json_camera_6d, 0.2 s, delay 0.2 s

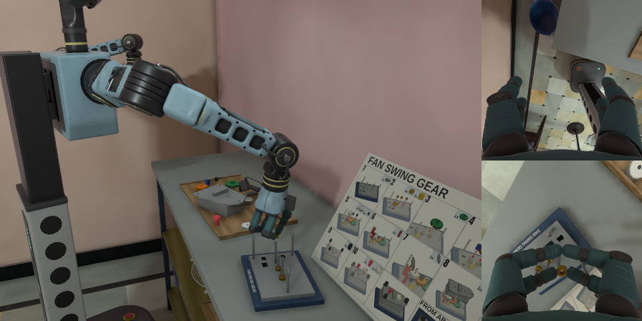R 65 183 945, -9 92 38, 51 -28 81, 0, tips 19 -6 109, 19 8 108, -19 14 109, -19 -14 109. L -426 -258 1629, 1 95 31, 57 25 -78, 112, tips 19 66 131, 19 -66 131, -19 -66 131, -19 66 131. Base. Camera 555, -1 -95 -31
{"right": {"position": [0.065, 0.183, 0.945], "rotation": [-0.853, -0.270, 0.447, 0.513, -0.279, 0.812], "gripper": 0.000, "thumb": [0.019, -0.006, 0.109], "index": [0.019, 0.008, 0.108], "middle": [-0.019, 0.014, 0.109], "ring": [-0.019, -0.014, 0.109]}, "left": {"position": [-0.426, -0.258, 1.629], "rotation": [0.819, -0.189, 0.541, 0.573, 0.247, -0.781], "gripper": 0.112, "thumb": [0.019, 0.066, 0.131], "index": [0.019, -0.066, 0.131], "middle": [-0.019, -0.066, 0.131], "ring": [-0.019, 0.066, 0.131]}, "base": [0.000, 0.000, 0.000]}

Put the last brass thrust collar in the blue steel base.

{"right": {"position": [0.066, 0.186, 0.939], "rotation": [-0.853, -0.261, 0.451, 0.514, -0.274, 0.813], "gripper": 0.000, "thumb": [0.019, -0.006, 0.108], "index": [0.019, 0.007, 0.108], "middle": [-0.019, 0.013, 0.108], "ring": [-0.019, -0.012, 0.108]}, "left": {"position": [-0.426, -0.258, 1.629], "rotation": [0.819, -0.189, 0.541, 0.573, 0.247, -0.781], "gripper": 0.112, "thumb": [0.019, 0.066, 0.131], "index": [0.019, -0.066, 0.131], "middle": [-0.019, -0.066, 0.131], "ring": [-0.019, 0.066, 0.131]}, "base": [0.000, 0.000, 0.000]}
